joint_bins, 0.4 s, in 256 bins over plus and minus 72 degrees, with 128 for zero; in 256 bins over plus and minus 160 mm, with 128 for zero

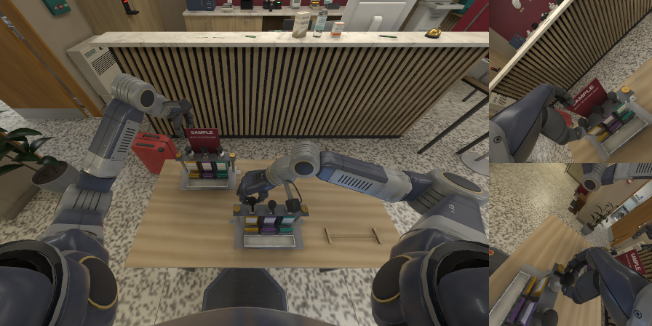R joints 46 73 -94 116 83 -58 -18, 343 -25 217, 0 1 -100, 7 100 1, 21, tips 14 27 124, 23 63 125, 5 63 125, -10 43 56, -22 42 51. L joints 40 63 -51 92 45 -90 17, 577 219 314, 0 0 -100, -99 17 0, 48, tips 15 -15 124, 24 -78 126, 7 -78 126, -10 -40 66, -21 -39 59. Torso joints 645. Base. Head 0 52. Camera 109 -1 719, 61 0 -79, 0 -100 0

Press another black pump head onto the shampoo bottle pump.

130 126 126 128 126 129 127 17 128 128 128 128 128 128 128 128 128 128 128 128 128 128 128 128 128 128 128 128 128 128 128 128 128 128 128 128 128 128 128 128 128 128 128 128 128 128 128 128 128 128 128 128
